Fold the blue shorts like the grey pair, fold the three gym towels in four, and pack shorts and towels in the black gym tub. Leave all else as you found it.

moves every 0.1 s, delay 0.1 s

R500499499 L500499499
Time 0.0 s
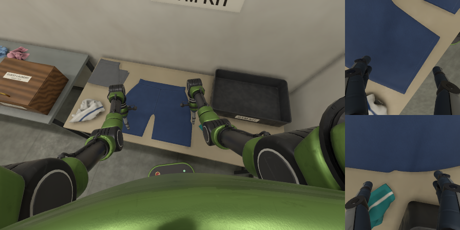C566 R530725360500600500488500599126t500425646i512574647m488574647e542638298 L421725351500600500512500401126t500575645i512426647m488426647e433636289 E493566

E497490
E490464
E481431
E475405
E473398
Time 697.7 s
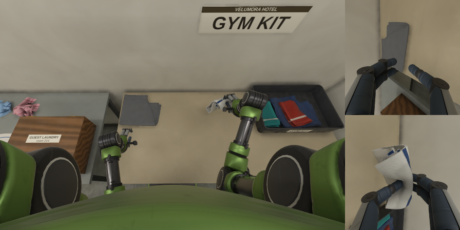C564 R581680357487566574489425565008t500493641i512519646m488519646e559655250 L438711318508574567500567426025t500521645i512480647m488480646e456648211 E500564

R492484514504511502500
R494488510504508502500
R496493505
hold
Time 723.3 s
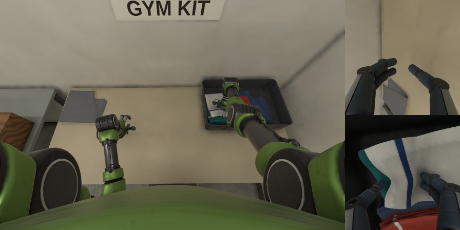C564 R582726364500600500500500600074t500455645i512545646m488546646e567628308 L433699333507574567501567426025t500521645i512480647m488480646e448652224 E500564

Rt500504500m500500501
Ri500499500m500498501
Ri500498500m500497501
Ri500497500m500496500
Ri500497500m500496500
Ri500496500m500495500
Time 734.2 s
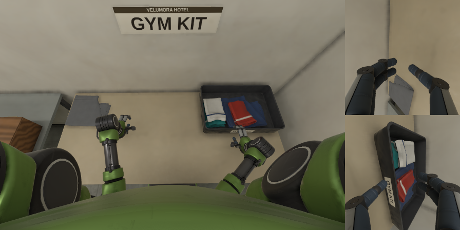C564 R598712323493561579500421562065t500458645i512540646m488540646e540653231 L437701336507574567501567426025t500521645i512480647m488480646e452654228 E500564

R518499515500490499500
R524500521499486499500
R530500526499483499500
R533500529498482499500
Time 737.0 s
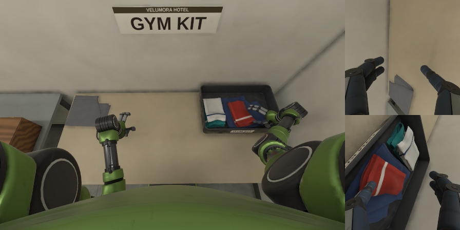C565 R631712351443565550451424543120t500431646i512567647m488569647e592637278 L434697335508574567499567426087t500552646i512448648m488449647e447650226 E500564

R478474480499514500500i500505499m500504499 L498497495i500485500
R477474479499515500500 L499498495t500510499i500489499m500490499
R476478478499515500500 L499498495
R476480477499515500500 L499498495
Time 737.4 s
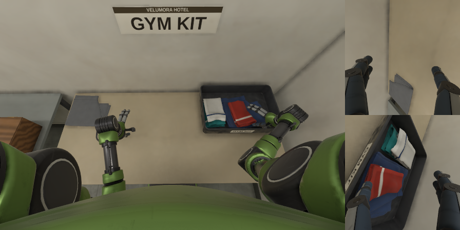C564 R627707349452566557458425551126t500424646i512574647m488574647e584650271 L437700334506574567500567426126t500574646i512428647m488427647e452654226 E500564

R476483476498515500500 L499498495
R476486476498515501500 L499499495
R475488476498514501500 L500498495
R475489475499514501500 L500498495
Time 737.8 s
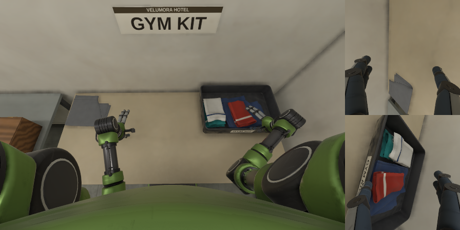C564 R619701342463568563468427560126t500424646i512574646m488574646e572654260 L436699333506574567500567426126t500575645i512426647m488426647e453653225 E500564

R474490475499514500500 L500498495
R473491474499515501500 L499498496
R472492473499515501500 L499498496
R472492472499515501500 L499498496
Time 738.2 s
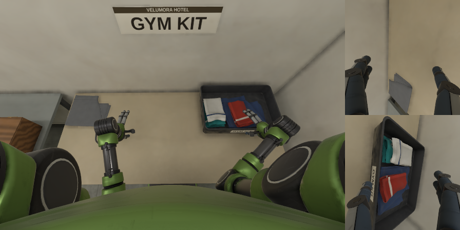C564 R611698333474569568479428566126t500424646i512574646m488574646e560656250 L437699332506574567500567426126t500575645i512426647m488426647e453653224 E500564

R471493472499515500500 L499499496
R472495472498514500500 L500499496
R474496474498513500500 L500499496
R478497478499511501500
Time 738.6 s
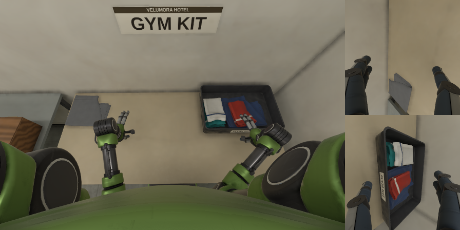C564 R602696324486570570491429570126t500424646i512574646m488574646e549655238 L437699331506574567500567426126t500575645i512426647m488426647e454653223 E500564

R483498483500508501500 L500499498
R488499488500506501500 L500499498
R493500493
hold
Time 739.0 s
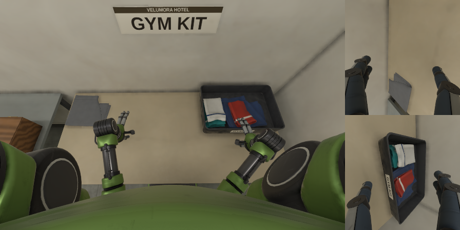C564 R596696319493571570499429571126t500424646i512574646m488574646e541653230 L437698330506574567500567426126t500575645i512426647m488426647e454653223 E500564

hold
R500500499
hold
hold
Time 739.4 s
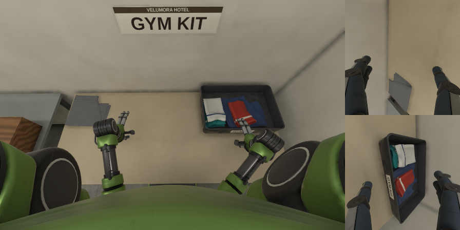C564 R596696318493571570499429571126t500424646i512574646m488574646e541653229 L437698330506574567500567426126t500575645i512426647m488426647e454653222 E500564

hold
hold
L500499500
hold
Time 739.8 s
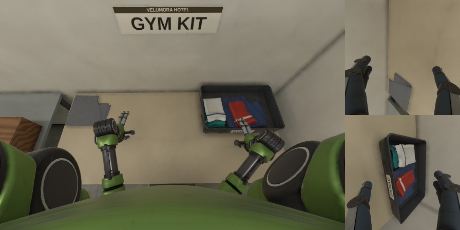C564 R596696318493571570499429571126t500424646i512574646m488574646e541653229 L437698330506574567500567426126t500575645i512426647m488426647e454653223 E500564

hold
hold
hold
hold
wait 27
done
